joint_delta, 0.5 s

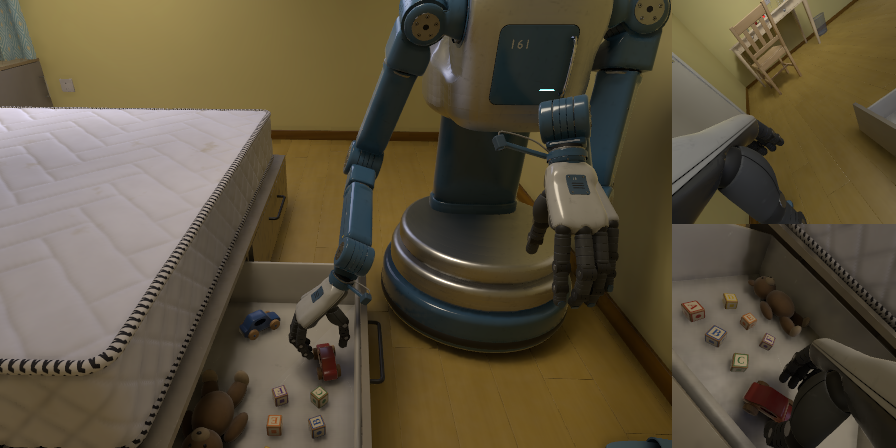R joints -20 16 6 102 -9 -77 79, 409 -487 134, -5 17 -98, 23 -96 -18, 70, tips 21 21 176, 30 112 178, 5 112 178, -18 113 173, -39 116 155. L joints 17 -6 -37 119 -17 -106 30, 599 -60 527, 0 0 -100, -100 0 0, 136, tips 21 15 175, 30 -148 177, 6 -149 178, -18 -150 173, -40 -147 146. Torso joints 21. Camera 1290 -425 996, -88 -3 -48, -4 100 0

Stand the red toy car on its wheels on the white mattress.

R508493493457486536512501t500500500i500500500m500500500r500500500l500500500
